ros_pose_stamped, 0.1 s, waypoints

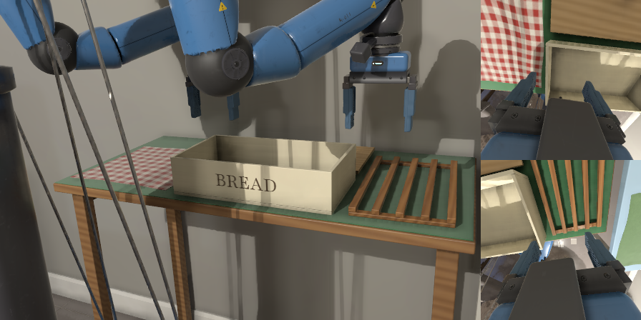R 380 -424 927, 0 0 -100, 0 -100 0, 92. L 456 -45 914, 2 -1 -100, -8 -100 1, 94. Base. Camera -455 -566 1124, 85 43 -30, 44 -90 -6
right_pose: {position: {x: 0.3802, y: -0.4240, z: 0.9266}, orientation: {x: -1.000, y: -0.002, z: 0.000, w: 0.000}}
right_gripper: {position: 0.0915}
left_pose: {position: {x: 0.4556, y: -0.0447, z: 0.9144}, orientation: {x: 0.999, y: -0.041, z: 0.008, w: 0.003}}
left_gripper: {position: 0.0940}
base: {forward: 0.0000, left: 0.0000, turn_left: 0.000}

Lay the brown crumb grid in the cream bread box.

right_pose: {position: {x: 0.4370, y: -0.4475, z: 0.9081}, orientation: {x: -1.000, y: 0.001, z: -0.001, w: 0.000}}
right_gripper: {position: 0.0525}
left_pose: {position: {x: 0.4509, y: -0.0264, z: 0.9162}, orientation: {x: 0.988, y: -0.151, z: 0.027, w: 0.009}}
left_gripper: {position: 0.0880}
base: {forward: 0.0005, left: 0.0002, turn_left: -0.001}
